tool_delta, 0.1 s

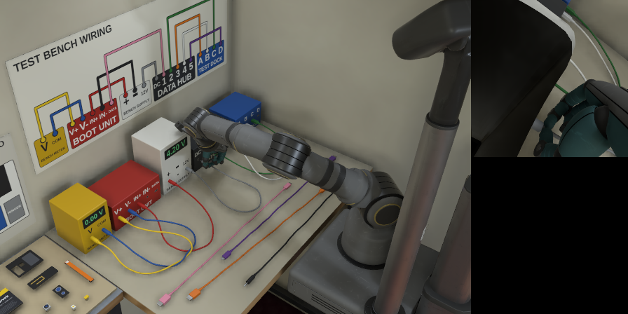R -57 960 1208, -24 97 -3, 74 20 64, 0, tips 14 33 91, 16 44 92, 6 36 57. Base. Camera 995, 1 61 80, 100 -2 0

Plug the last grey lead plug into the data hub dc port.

R508498502500500500500t503512492i502488492m500500500
